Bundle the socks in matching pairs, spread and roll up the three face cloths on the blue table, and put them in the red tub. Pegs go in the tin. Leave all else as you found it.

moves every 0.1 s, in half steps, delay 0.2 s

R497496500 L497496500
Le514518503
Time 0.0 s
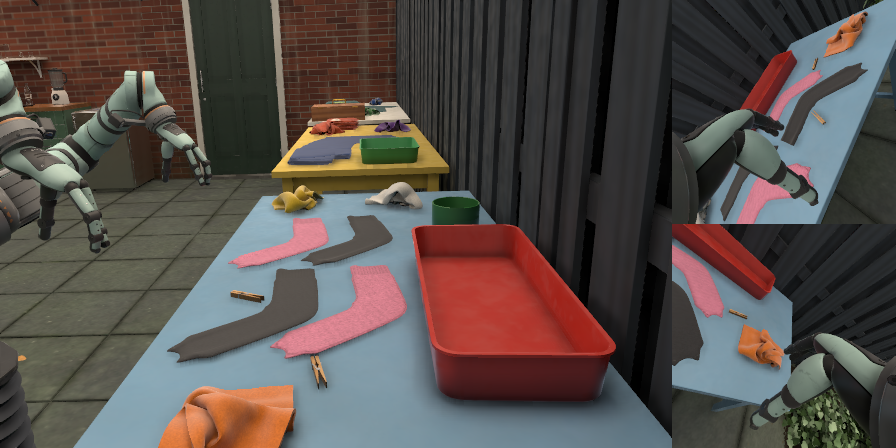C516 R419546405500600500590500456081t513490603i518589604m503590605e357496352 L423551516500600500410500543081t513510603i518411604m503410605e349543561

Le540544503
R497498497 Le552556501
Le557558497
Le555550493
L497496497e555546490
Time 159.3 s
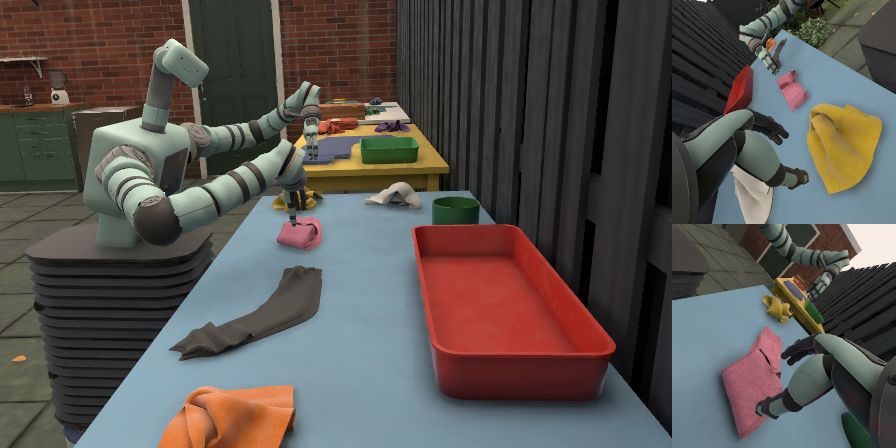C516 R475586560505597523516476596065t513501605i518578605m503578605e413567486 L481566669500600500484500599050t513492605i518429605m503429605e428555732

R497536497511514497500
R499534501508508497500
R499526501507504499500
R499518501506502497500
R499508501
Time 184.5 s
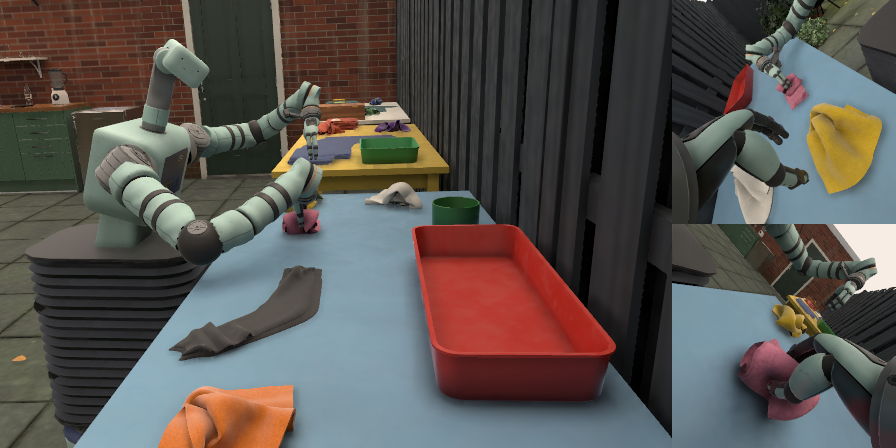C516 R476596585498597525494474596015t513526604i518552605m504554605e430581504 L481566669500600500484500599050t513492605i518429605m503429605e428555732

Ri500496499
Rt500506498
hold
R497494500499500499500
R497490503493502499500t500506499m500497499
R497488506487502499500
R497484506482500499500
R497480508476500499500i500495499
R497478511472500497500
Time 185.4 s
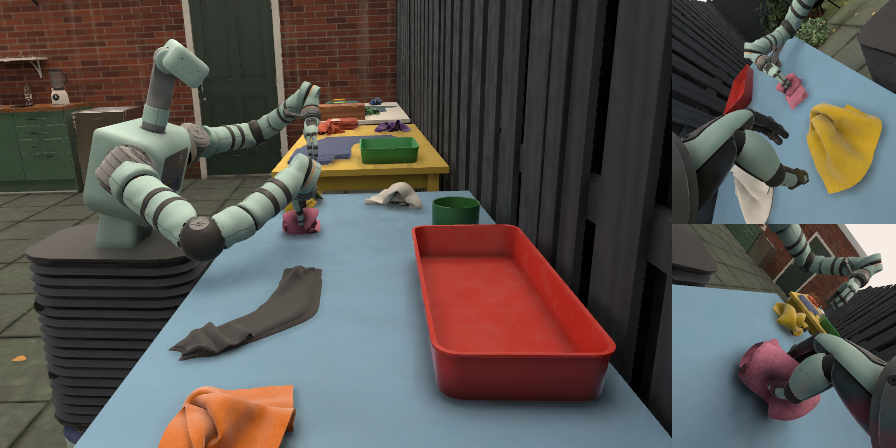C516 R476595585499598520494480598014t513526604i518552605m504553605e432579505 L481566669500600500484500599050t513492605i518429605m503429605e428555732

R497480514469500497500
R496482516469500497500t500507498
R496484516469500497500m500497499
R497486517469500497500
R497486517469500497500
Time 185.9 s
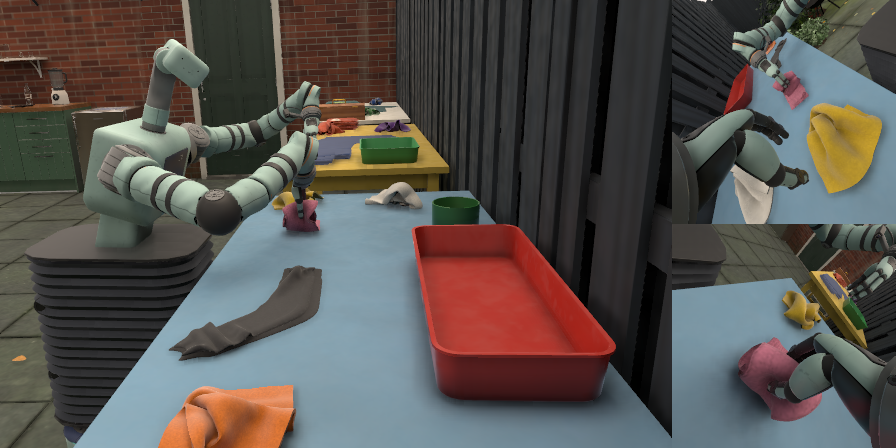C516 R476591588500600494494507600014t513526604i518551605m504553605e440566510 L481566669500600500484500599050t513492605i518429605m503429605e428555732

R497488517469500497500
R496490518469500497500
R496494518469500497500
R497496517469500497500
R497498517470500499500
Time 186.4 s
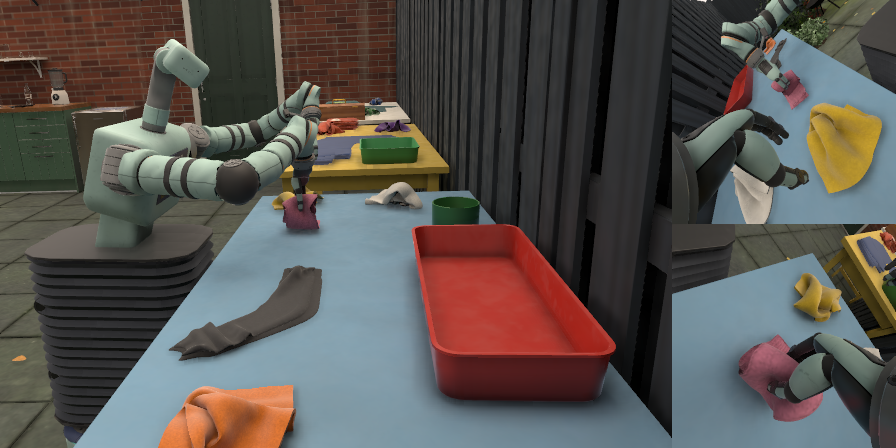C516 R475588592503592461495539592013t513526604i518551605m504552605e450551524 L481566669500600500484500599050t513492605i518429605m503429605e428555732

R496502518470500499500
R496502518469500497500
R496502518469500497500e512482565
R496504518469500497500
R496508516469500497500
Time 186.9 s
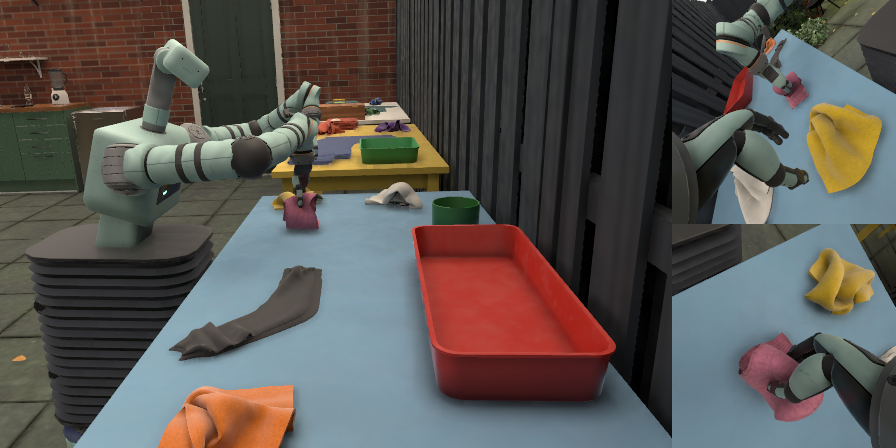C516 R475589597504576435496565576013t513526604i518551605m504552605e454542541 L481566669500600500484500599050t513492605i518429605m503429605e428555732

R497508514470500499500
R497510511472500497500
R496512510470500496500
R497510508472500497500
R497510506477500497500
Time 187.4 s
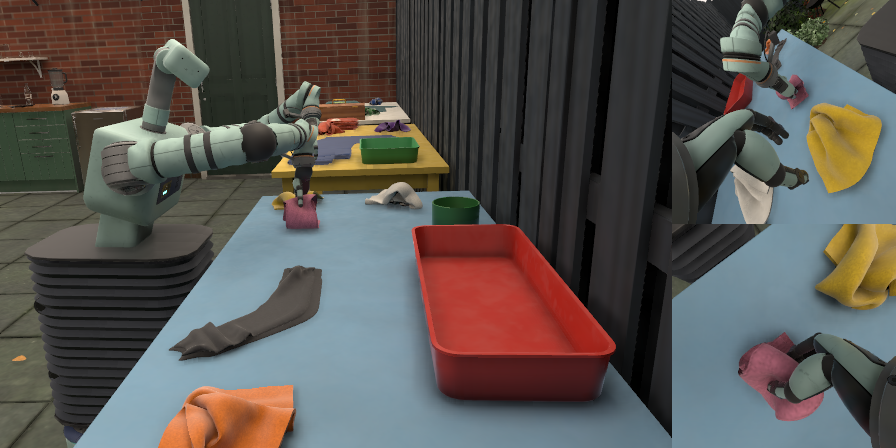C516 R475591600504556417497583556013t513526604i518551605m504552605e454538555 L481566669500600500484500599050t513492605i518429605m503429605e428555732

R496508504484498499500
R497504503489498500500
R499502499
R497500497499500499500
hold
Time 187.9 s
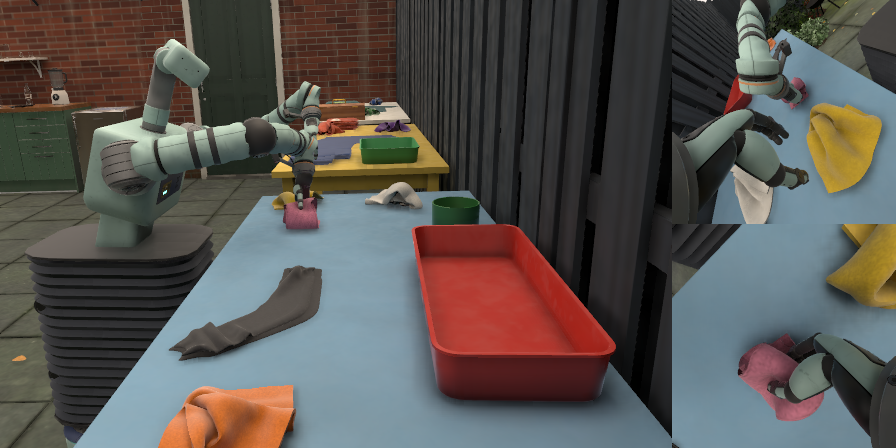C516 R475594602505538408498592538013t513526604i518551605m504552605e453538566 L481566669500600500484500599050t513492605i518429605m503429605e428555732

hold
R499496499
hold
Rt501504499i500498500m499500500
Rt500498500i500504500m500504500
Rt500493500i500509500m500508500
Rt500493500i500509500m500507500
Rt500494500i500507500m500506500
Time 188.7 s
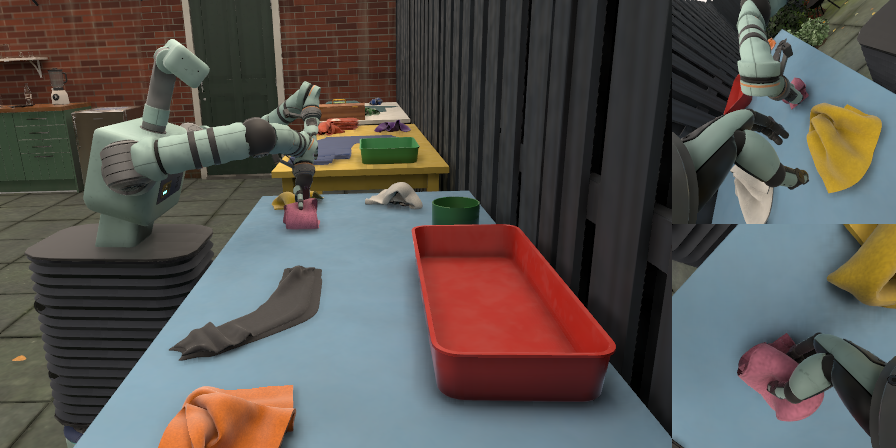C516 R475594602505538408498593538015t513525604i518552605m503554605e453538567 L481566669500600500484500599050t513492605i518429605m503429605e428555732

Rt500497500i500502500m500502500
Rt500499500
hold
hold
Rm500500501
hold
hold
R497498497
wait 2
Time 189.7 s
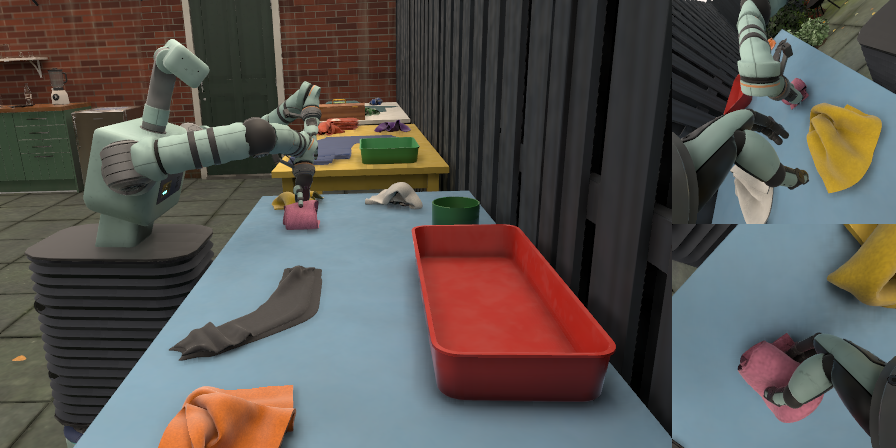C516 R475594602505538408498593538030t513518604i518561605m504560606e453538567 L481566669500600500484500599050t513492605i518429605m503429605e428555732

R497492506503500500500
R496488516504500501500m499501500
R496484527507500501500
R494478534511500500500t500497500i500503500m500503499
R494474528514500500500t500491500i500509500m501508499
R496472518518500501500t500486500i500514500m501513500
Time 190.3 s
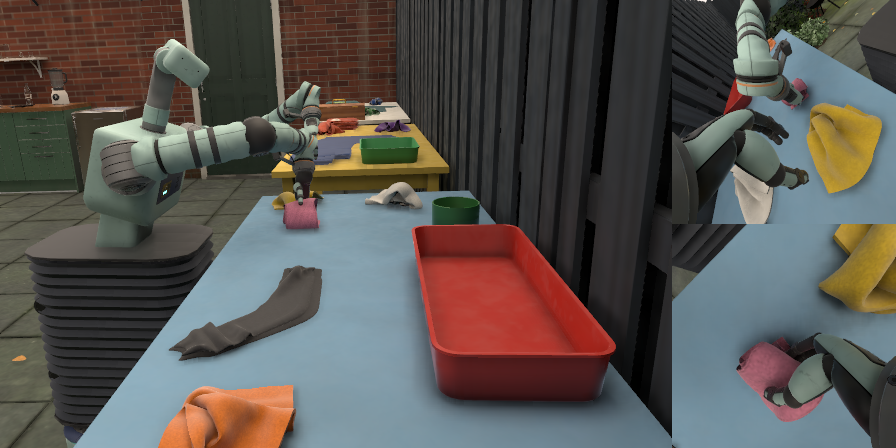C516 R475592605505541409498591541031t513518604i518561605m503561606e452537569 L481566669500600500484500599050t513492605i518429605m503429605e428555732

R499470507524500501500t500483500i500517500m500517500
R497468500530500501500t500483500i500516500m500517500
R497470494531500503500
R499472493531500503500e508516449
R499472493530500501500
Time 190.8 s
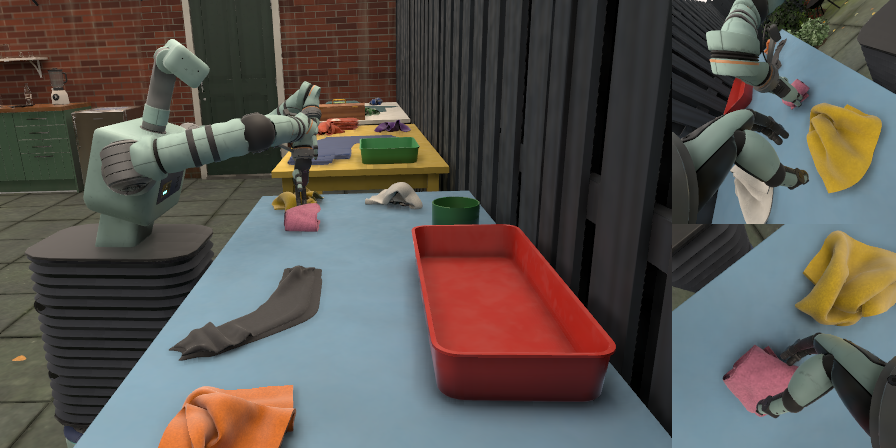C516 R474586611505558419497581558069t512499605i518581605m504580605e453535564 L481566669500600500484500599050t513492605i518429605m503429605e428555732

R499476493530500501500
R499480493531500503500
R497482492531500503500
R499484487531502503500
R500486483531502503500
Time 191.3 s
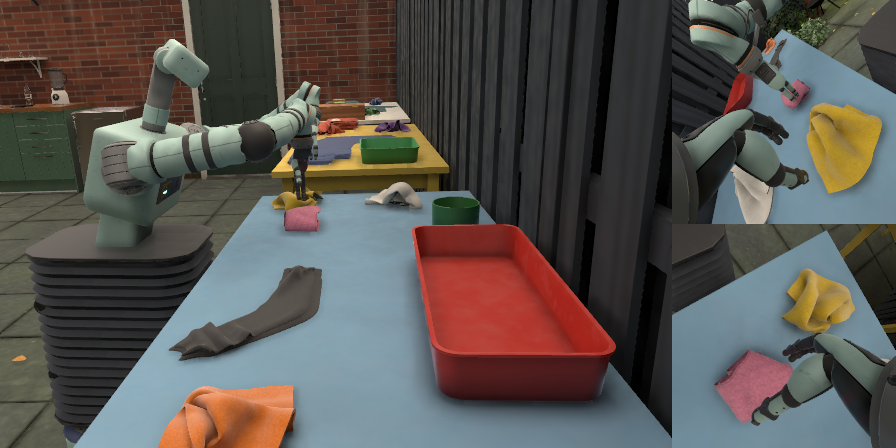C516 R474580610504582442495558581080t512493604i518585605m504586605e454540546 L481566669500600500484500599050t513492605i518429605m503429605e428555732

R500488477531500503500
R499490473531500500500
R499490470530500501500
R500490466531500503500
R500492463531500503500
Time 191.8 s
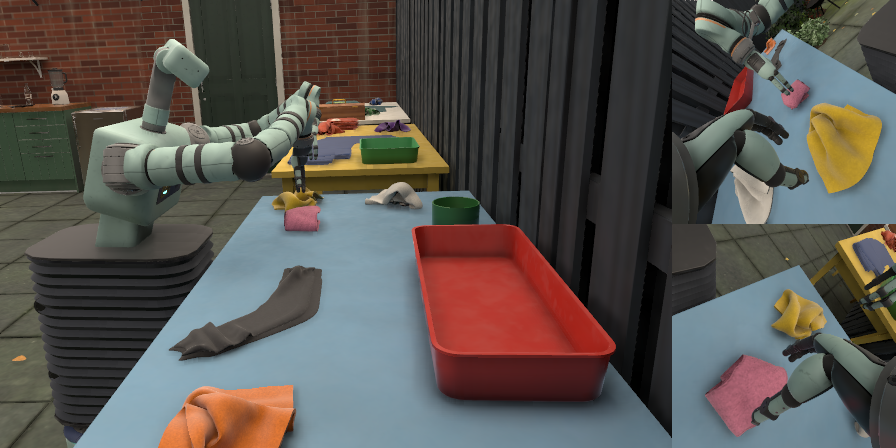C516 R475578607502594466495534594080t512493604i518585605m504586605e452547534 L481566669500600500484500599050t513492605i518429605m503429605e428555732

R500494460530500501500
R500494466525500503500e477548458
R500496472521500504500
R500498477516500501500
R500498483511500500500
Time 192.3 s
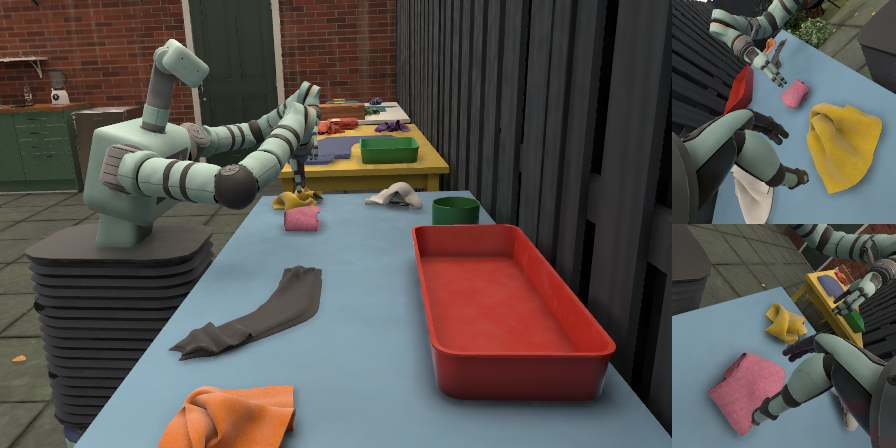C516 R475576598501600494494506600080t512493604i518585605m504586605e447558518 L481566669500600500484500599050t513492605i518429605m503429605e428555732

R497496492
hold
hold
hold
B500498500
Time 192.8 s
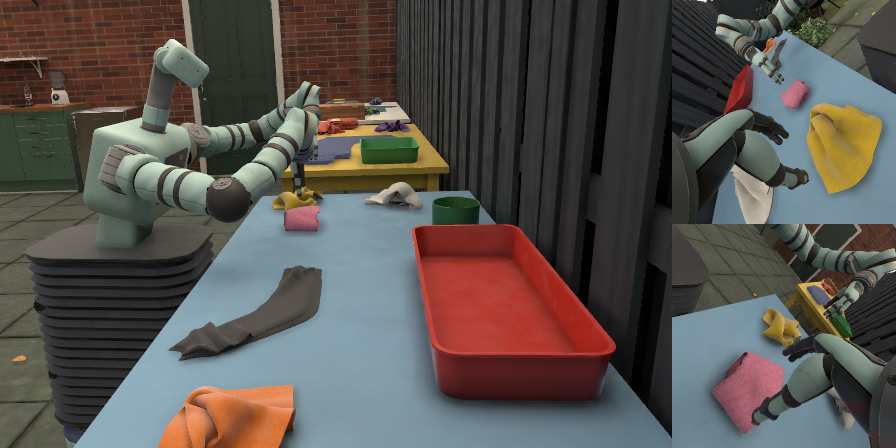C516 R475576595500600503494497600080t512493604i518585605m504586605e444562514 L481566669500600500484500599050t513492605i518429605m503429605e428555732

B500491500
B500482500
B499473500
B499464500
B499456500
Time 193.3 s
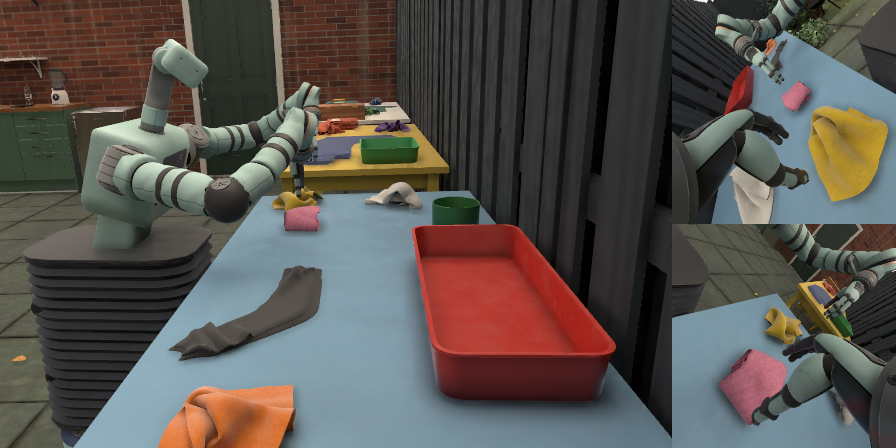C516 R475576590500600503494497600080t512493604i518585605m504586605e443562510 L480567664500600500484500599050t513492605i518429605m503429605e428555728

B499449499
B498443499
B498438500
B499435500
B499433499
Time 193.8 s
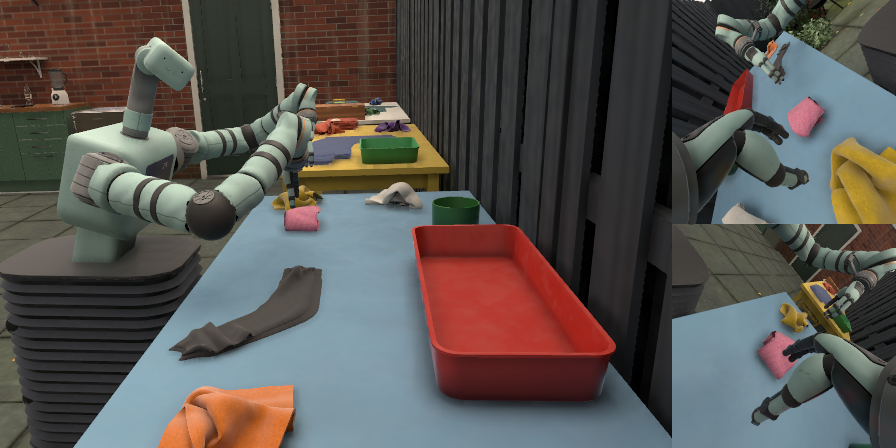C516 R473576562500600503495497600080t512493604i518585605m504586605e441562484 L478566636500600500484500599050t513492605i518429605m503429605e426555702

B498433499
B498433500
B499435500
B499439499
B498444499
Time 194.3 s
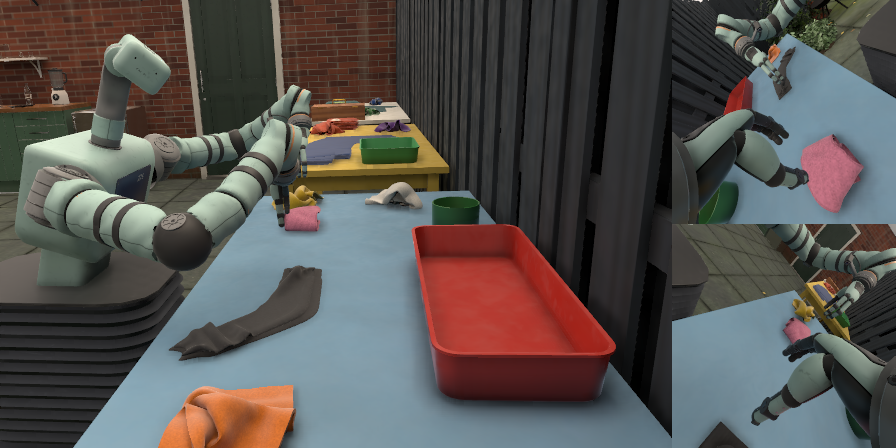C516 R469576521500600503495497600080t512493604i518585605m504586605e438562441 L475566595500600500484500599050t513492605i518429605m503429605e422555658

R499498501 B498450500
B499457500
B499465499
B499473499
B500482500
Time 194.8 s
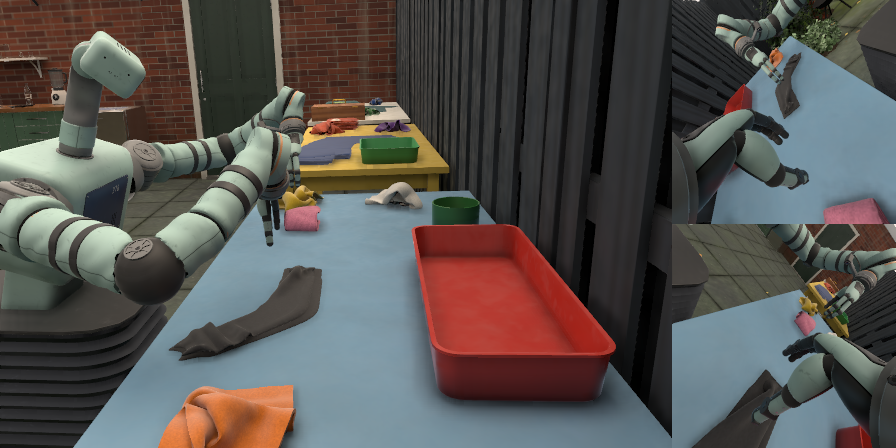C516 R467576496500600504495496600080t512493604i518585605m504586605e436562418 L473566570500600500484500599050t513492605i518429605m503429605e421555636

hold
hold
hold
hold
hold
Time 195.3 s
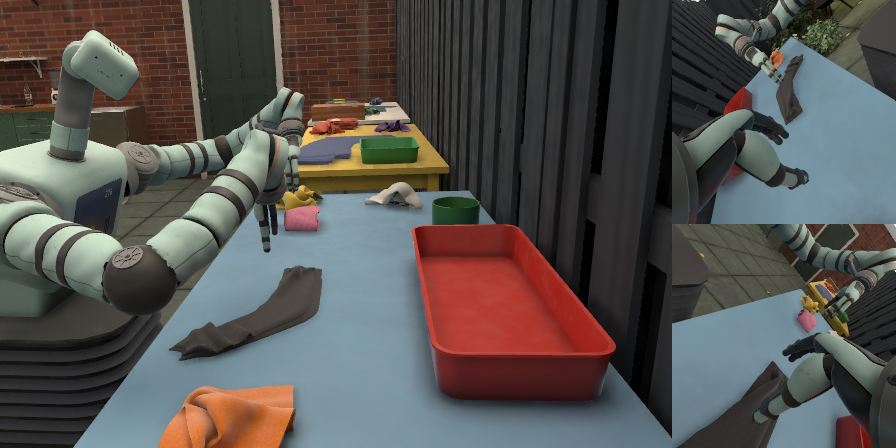C516 R467576490500600503495497600080t512493604i518585605m504586605e435562410 L473566565500600500484500599050t513492605i518429605m503429605e420555627

hold
hold
hold
R496498493500504500500t500502500i500498500m500498500
R494498486500510500500t500508500i500492500m500492500
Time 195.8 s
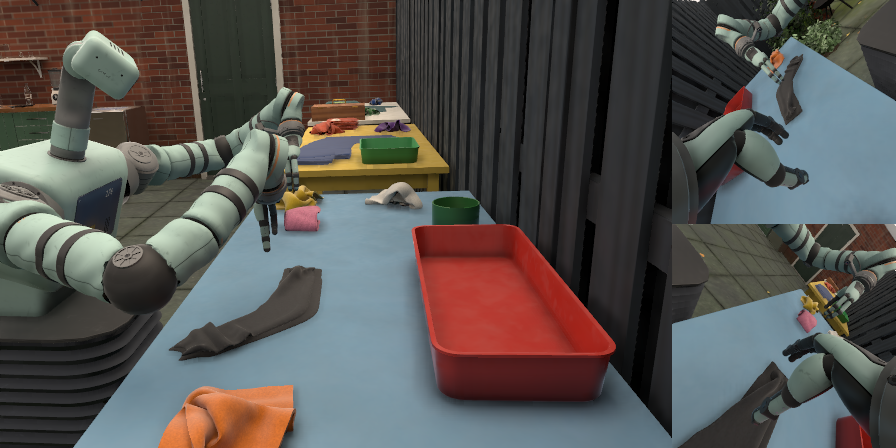C516 R467576490500600503495497600080t512493604i518585605m504586605e435562410 L473566565500600500484500599050t513492605i518429605m503429605e420555628

R491496477501514499500t500512500i500487500m500488500
R489498469501520499500t500511500i500488500m500488500
R484500459500526500500t500510500i500495500m500489500
R481500451501530501500t500505500i500495500m500495500
R480502446503530500500t500501500i500499500m499500500
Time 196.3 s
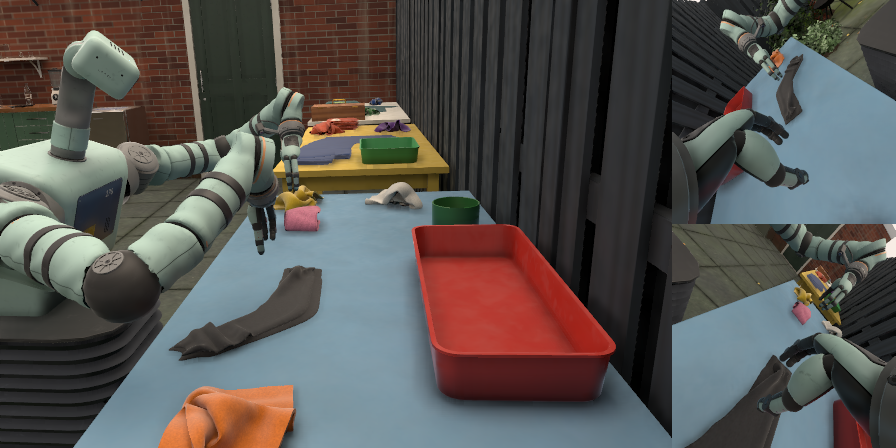C516 R465576485501600504509496600054t513505605i518572605m504573605e431562404 L473566565500600500484500599050t513492605i518429605m503429605e420555628

R479504445501530501500t500504500i500496500m500499500
R474504444500530500500t500501500i500498500m500498500
R473504442500532500500t500502500m500499500
R472506441501532501500t500506500i500495500m500497500
R470508439501530501500t500501500i499500500m500499500
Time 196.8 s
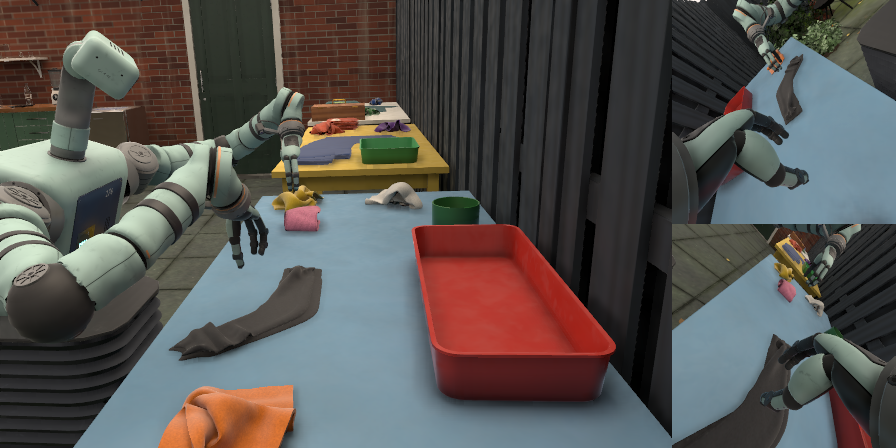C516 R460578470503600504537495593045t513510605i518568605m503568605e417560389 L473566565500600500484500599050t513492605i518429605m503429605e420555628

R467514436500530500500i500501500e418480458
R464518434500532500500
R463522429499532501500
R463524429499530501500e390388486
R467520448499522501500e412318529
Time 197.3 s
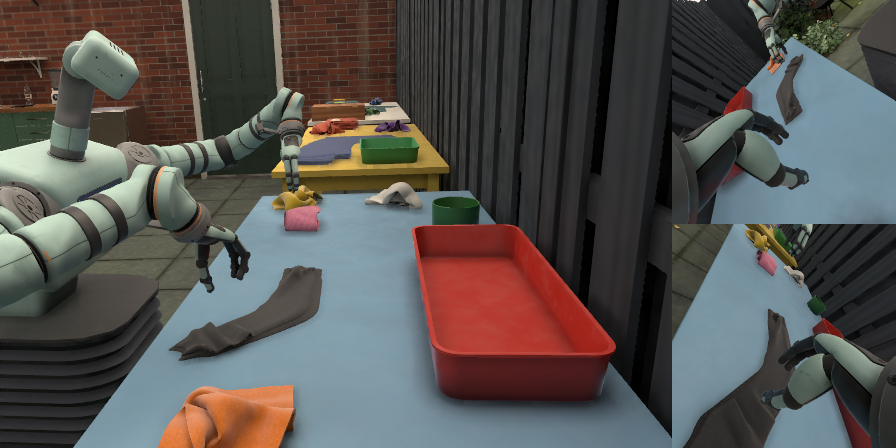C516 R451582452504600505564494577043t513512605i518567605m503567605e393553376 L473566565500600500484500599050t513492605i518429605m503429605e420555628

R474516466499514501500e451334552
R480512469500512500500e470402544
R483508466500514500500e473450527
R483506469500512500500e480470517
R487502482500508500500
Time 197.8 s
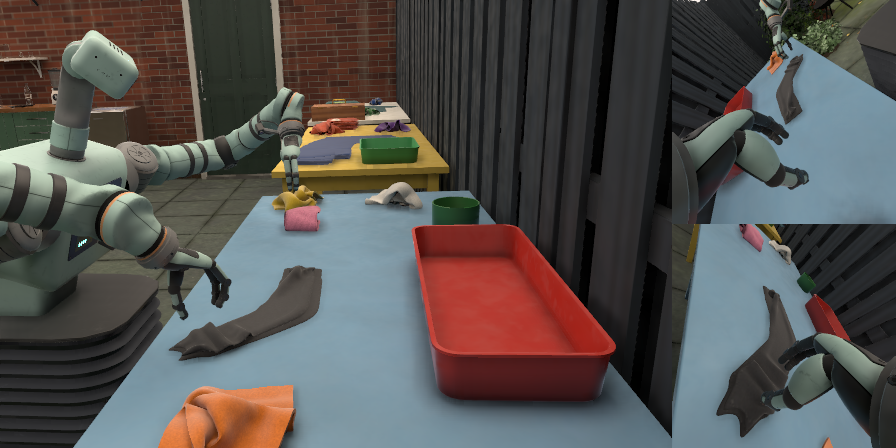C516 R445588440504600503577494564043t513512605i518568605m503567605e373516382 L473566565500600500484500599050t513492605i518429605m503429605e420555628

R493498493
hold
hold
R494502497t500502500i500498500m500498500
R490508499499500501500i500499500m500499500
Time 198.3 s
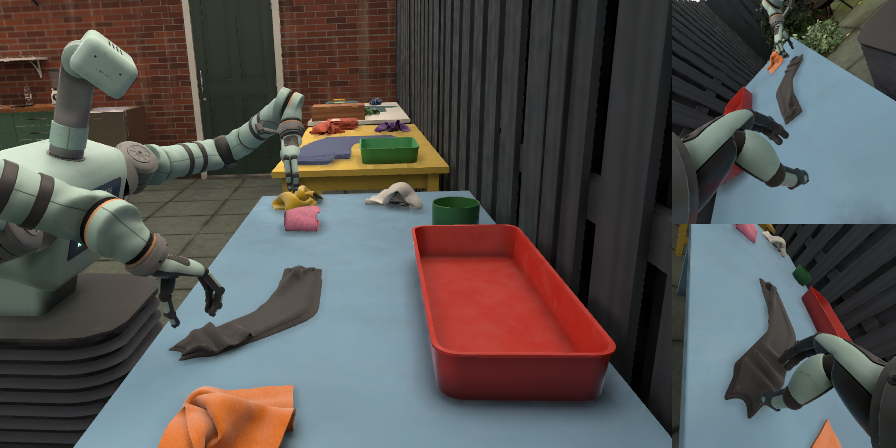C516 R443589437504600503580495560043t513512605i518568605m503567605e369511385 L473566565500600500484500599050t513492605i518429605m503429605e420555628

R487514499497500503500t500506500i500496500m500498500
R486520497497500506500t500500499i500499500m500499500
R487526496497502506500t500504500i500497500m500498500
R492530497496502504500t500501500m500498500
R494528497496502504500t500503500m500499500
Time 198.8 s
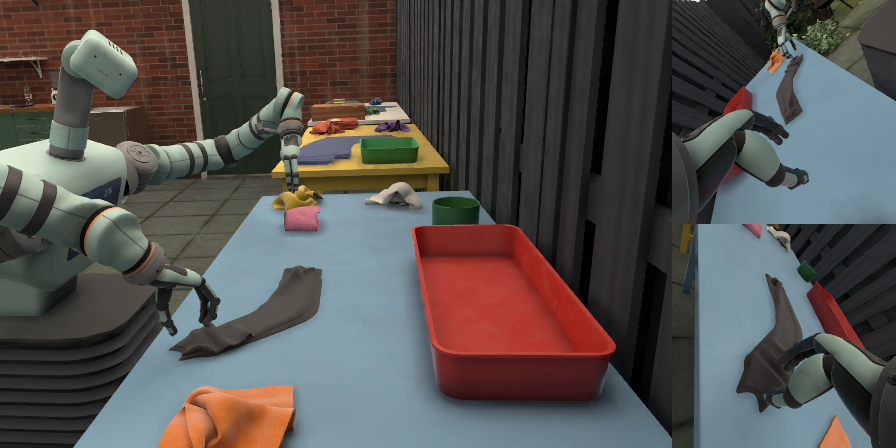C516 R441594436501600501580499560038t513515604i518565605m503565605e372511386 L473566565500600500484500599050t513492605i518429605m503429605e420555628

R496524499t500499500m500499500e520522489
R497516500499500501500t500499500e514522489
R497510500
hold
R496502499
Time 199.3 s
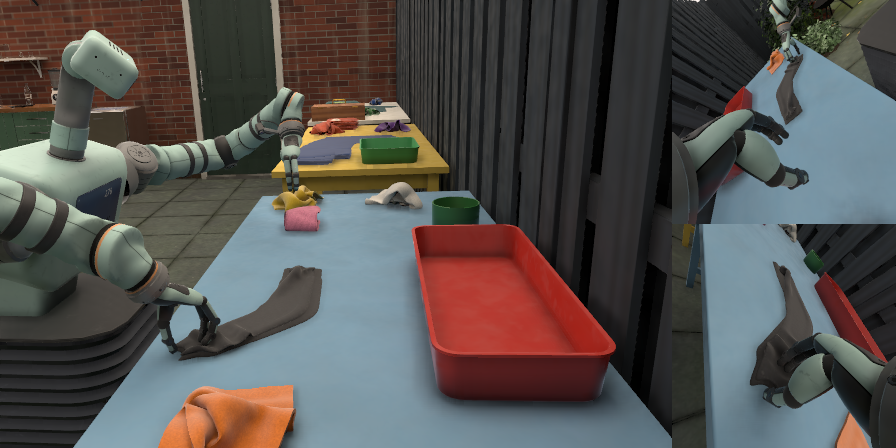C516 R440600436498600499581502559035t513516604i518563605m503563605e375514384 L473566565500600500484500599050t513492605i518429605m503429605e420555628

Ri500501500
hold
Rt500503500i500498500m500498501
R497500500500500503500t500505500i500496500m500496500
R499500501499500504500t500505500
R499500501496500504500t500505500i500496500m500496500
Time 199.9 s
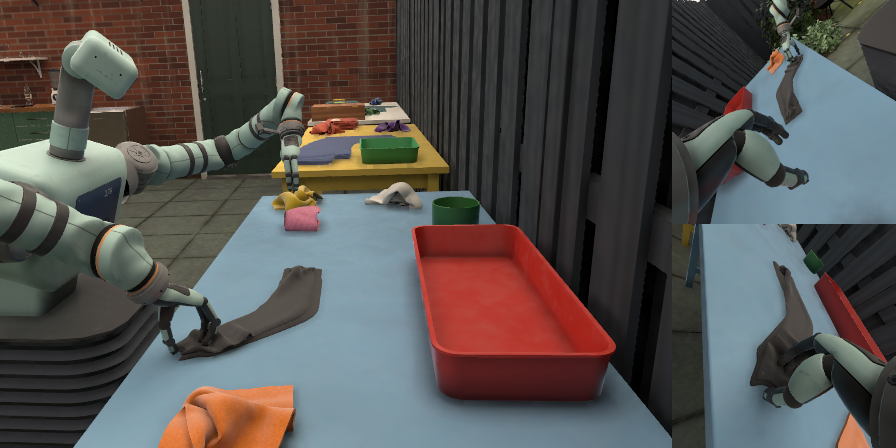C516 R441601436499600499581502559032t513517605i518561605m503562605e376515383 L473566565500600500484500599050t513492605i518429605m503429605e420555628

R500500500496500504500t500504500i500496501m500496501
R500500500497500506500t500504500m500496501
R500500500497500506500t500504500i500496500m500496500
R499502499496500504500t500504500i500494500m500495500
R499502499496500504500t500505500i500495500m500495500e513502501
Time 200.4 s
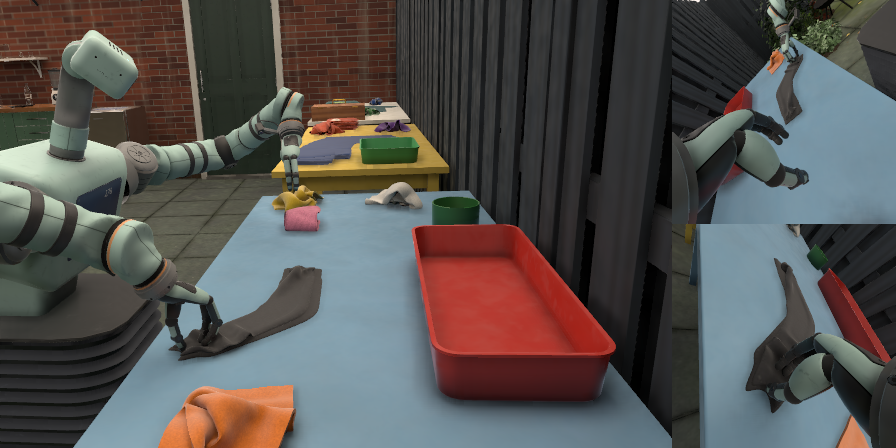C516 R442600437495600497581506559019t513523605i518555606m503555605e377519381 L473566565500600500484500599050t513492605i518429605m503429605e420555628

R497500500t500505500i500495500m500496500
R497502500499500504500t500505500i500495500m500496500
R499502501497500506500t500505500i500495500m500496500
R499500501496500504500t500505500i500495500m500496501
R500500500496500504500t500505500i500495500m500496501
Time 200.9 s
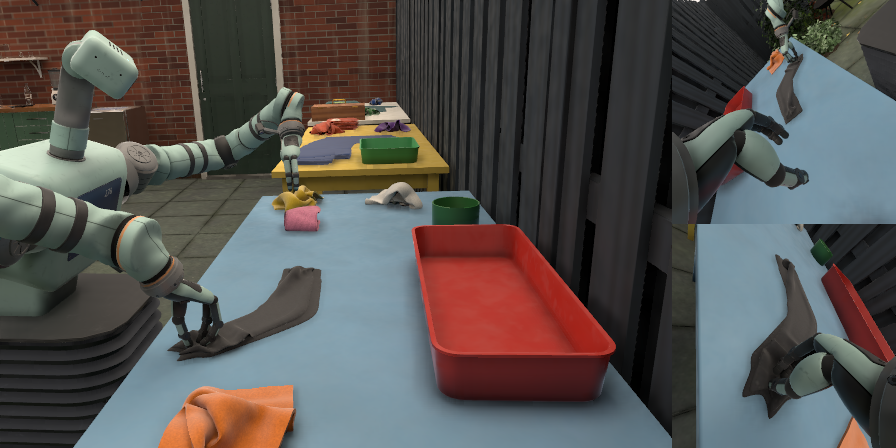C516 R443601438491599494580511559003t513531605i518546605m503548605e381518383 L473566565500600500484500599050t513492605i518429605m503429605e420555628

R500502500t500506500i500495500m500496501
R499502501499498504500t500506500i500495499m500495500
R500502503499498504500t500507499m500495500
Ri500498499m500499499
R497500500499500501500t501516495i499493497m500496498
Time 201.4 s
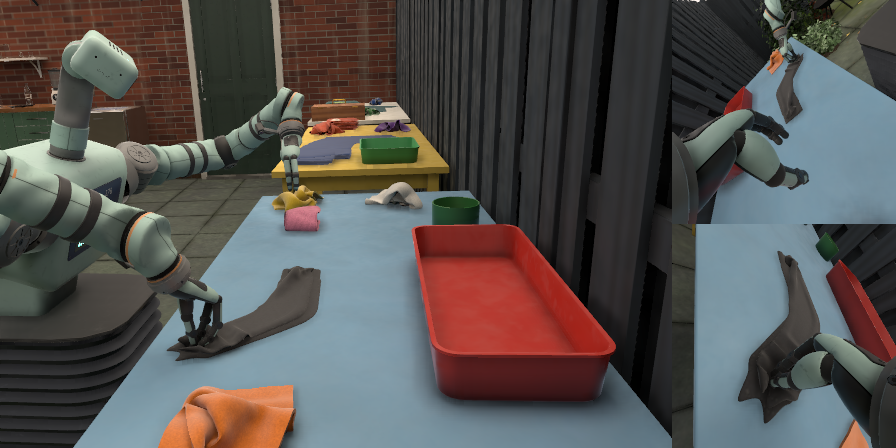C516 R444601439488599491580515559000t512533606i518541605m503541605e384514386 L473566565500600500484500599050t513492605i518429605m503429605e420555628

Rt502523492i498489495m501495497
Rt503523492i498488495
hold
R496500499t502519492m500495498
hold
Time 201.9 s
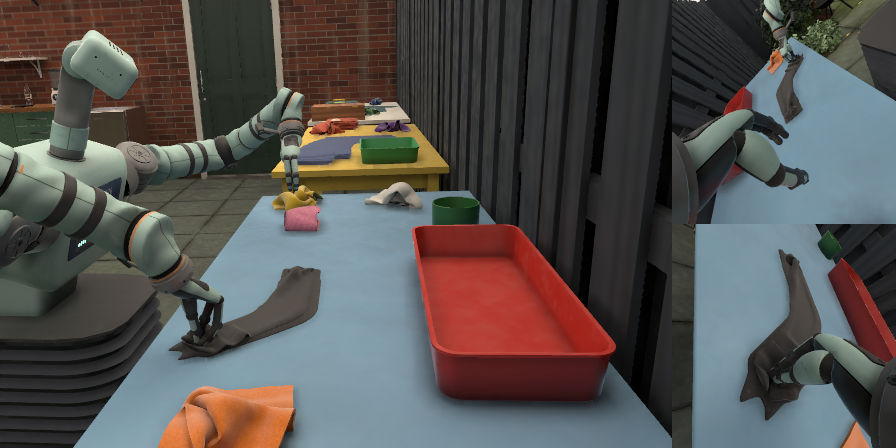C516 R444601439487599491579516559000t512539605i520539605m504538604e386513388 L473566565500600500484500599050t513492605i518429605m503429605e420555628

hold
hold
R497498500
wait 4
Rt502512495i497493496m500498498
Rt501499499i498503500m499506500
Rt501488500i499512501m500509500
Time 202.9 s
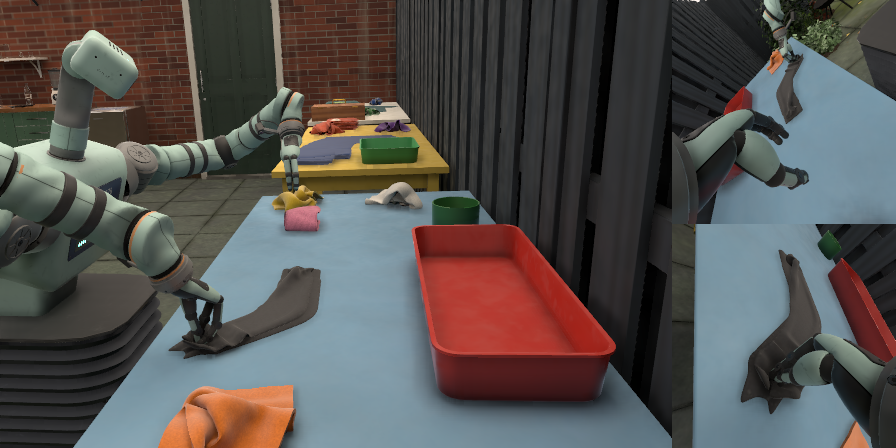C516 R444601439487599491579516559000t512540604i520539604m504539605e386513388 L473566565500600500484500599050t513492605i518429605m503429605e420555628

Rt501485501i500514501m500514502
R497498497t502484501i500515501m500514502
Rt501491500i499513500m500512501
Rt500497500i499511500m500509501
Rm500507501
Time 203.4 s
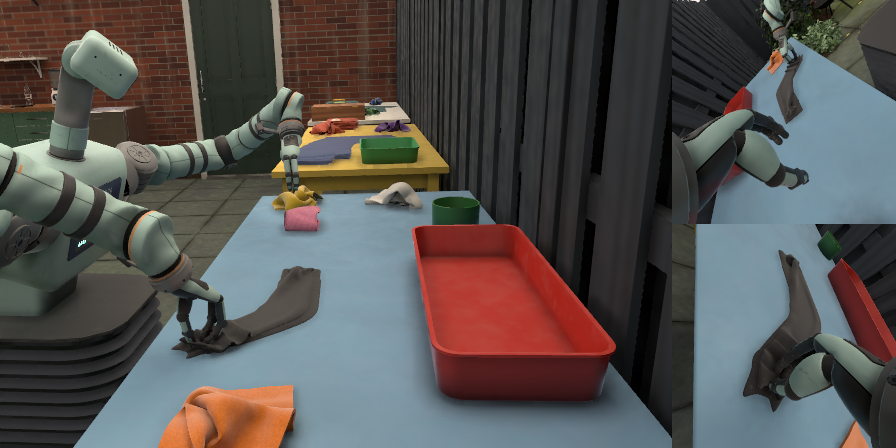C516 R444600439487599491579516559014t513526604i518552604m504552604e386513388 L473566565500600500484500599050t513492605i518429605m503429605e420555628

Rt500504500i500504501m500503501
Rt501510497i500497500m500499500
Rt502515495i500493499m500496499
Rt502514495i500492499m500495499
Rt501508497
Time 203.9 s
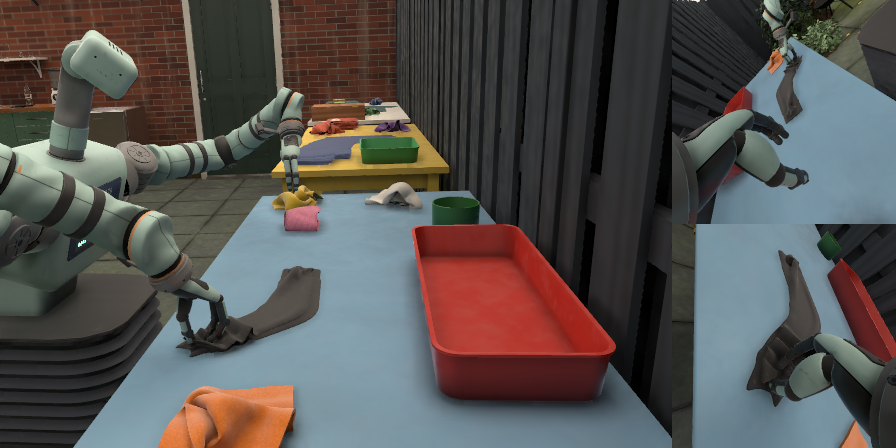C516 R444600439487599491579516559010t513531603i517554604m504554604e386513388 L473566565500600500484500599050t513492605i518429605m503429605e420555627

hold
Rt499499501i500499500m500500501
Rt499498501i500500501m500501501
Rt499494502i500503501m500504501
R497496497501500499500t499483504i500512502m500511502
R497492497t499475504i500518502m500517502
R497490497503502497500t500477502i500518501m500516501
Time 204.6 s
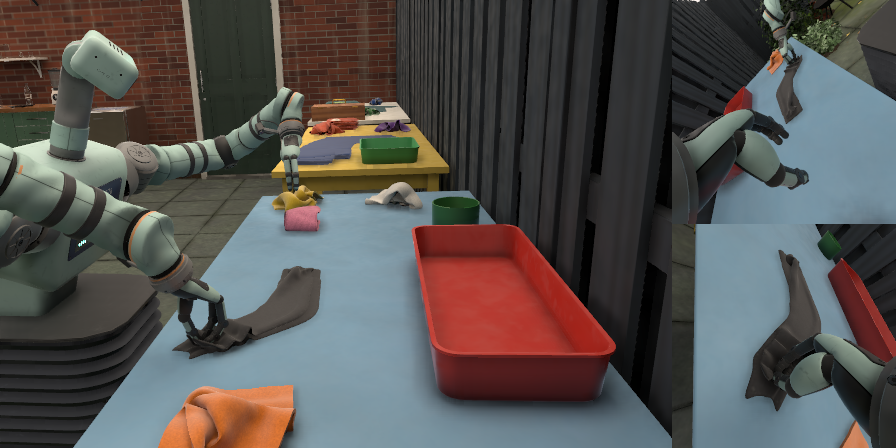C516 R444601439487599491579516559000t514537601i517549604m504550603e386513388 L473566565500600500484500599050t513492605i518429605m503429605e420555628

R497488497503502497500i500515500m500513500
R496486499501500496500i501510499m500509500
R496484499503500494500i500504500m500503501
R496486499504500496500i500498500m500499500
R496488499504500496500m500497500
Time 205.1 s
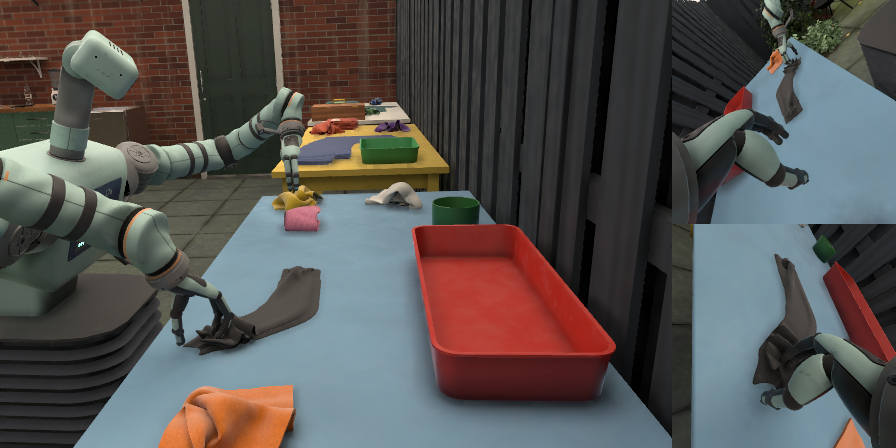C516 R444598438490599493580513559047t513511605i518571605m504571605e382516385 L473566565500600500484500599050t513492605i518429605m503429605e420555628

R496490499i500497500
R496492496503500494500e487538479
R496494499504500493500e482564468
R494496500506500491500e483578469
R496496499506500491500e483586472
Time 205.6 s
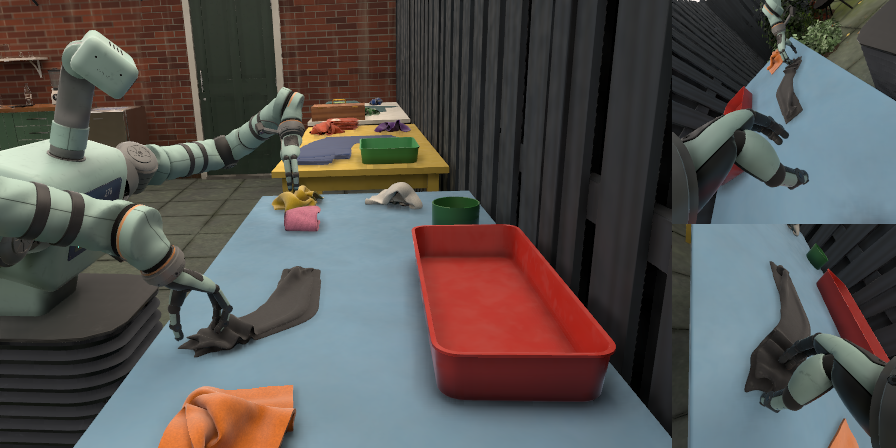C516 R444596438494600496581507559047t513510605i518569605m504569605e378524379 L473566565500600500484500599050t513492605i518429605m503429605e420555628

R496496496504500493500
R494498497504500496500
R494500500504502496500
R496498499
R496498499500500497500
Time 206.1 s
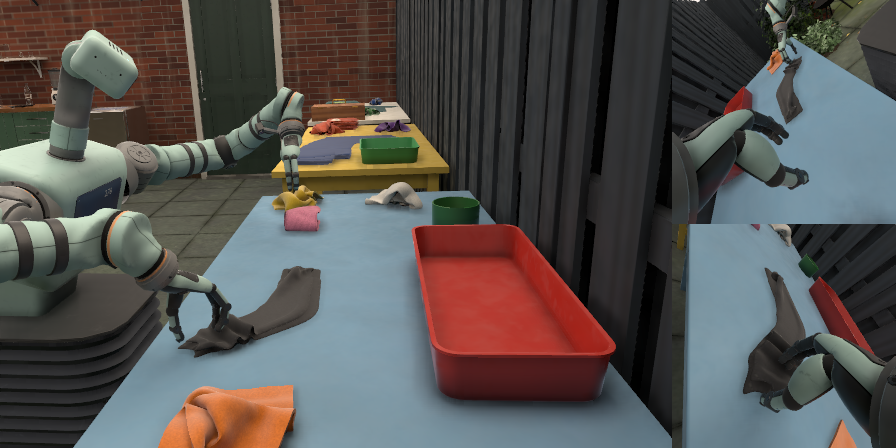C516 R444596439501600501581499559046t513510605i518569605m504569605e373543373 L473566565500600500484500599050t513492605i518429605m503429605e420555628

hold
hold
hold
hold
R503496503
R511496506e521476504
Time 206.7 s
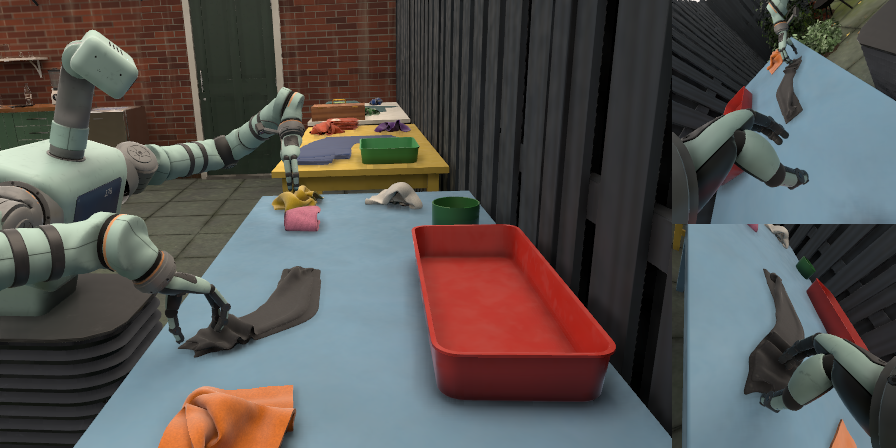C516 R444597439503600502581497558046t513510605i518569605m504569605e372545372 L473566565500600500484500599050t513492605i518429605m503429605e420555628

R516498507501498499500e525482506
R516500507e524488504
R510502504503500497500e516504501
R504506501e510524499
R500508500e504524496
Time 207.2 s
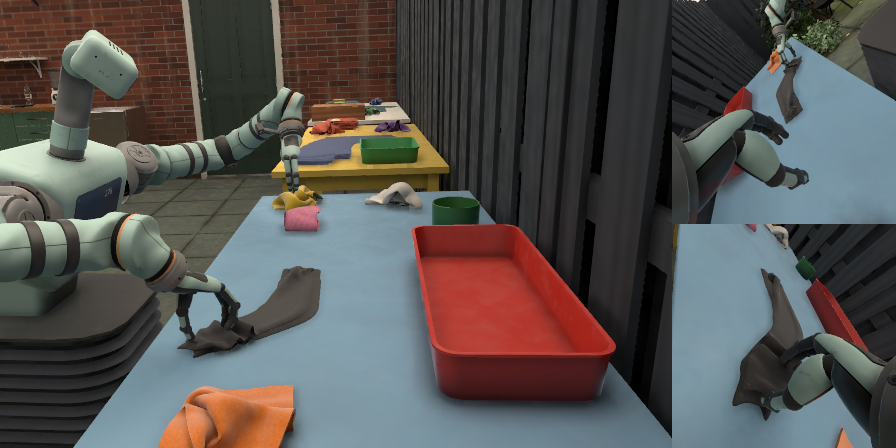C516 R448597441503600503581496559046t513510605i518569605m504569605e377541374 L473566565500600500484500599050t513492605i518429605m503429605e420555628

R497508500e507524499
R497504500
hold
hold
hold
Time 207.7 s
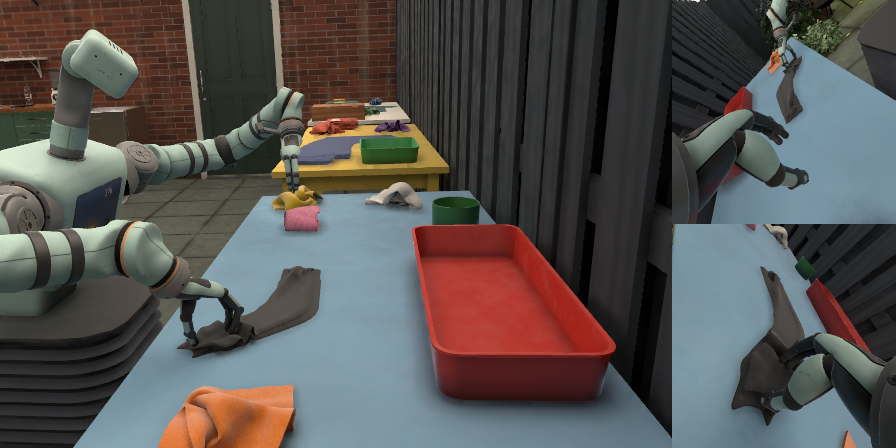C516 R449599441504600503581495559046t513510605i518569605m504569605e378544373 L473566565500600500484500599050t513492605i518429605m503429605e420555628

hold
R499500499
R497504500
R496504499
R496504499
R499504499
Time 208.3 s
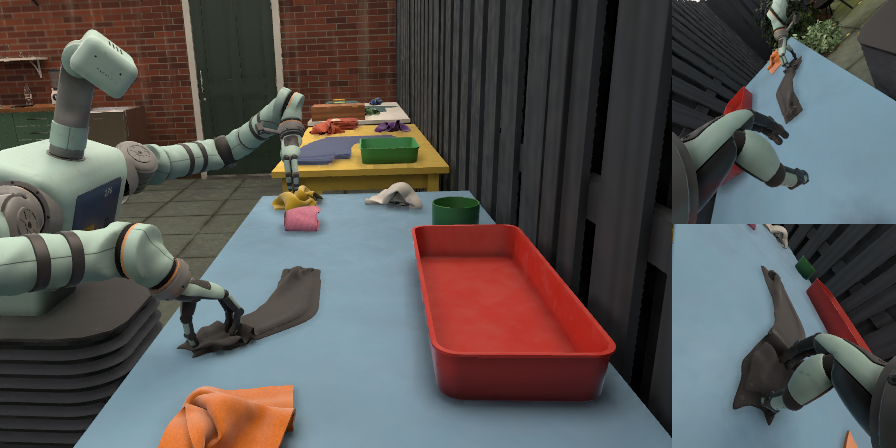C516 R449600441504600503581495559046t513510605i518569605m504569605e378545373 L473566565500600500484500599050t513492605i518429605m503429605e420555628

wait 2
Rt499500500
hold
Rt500503500i500497500m500497500
Rt500504500m500499500
Rt500511499i500493500m500497500
Rt501518497i500488499m500494499
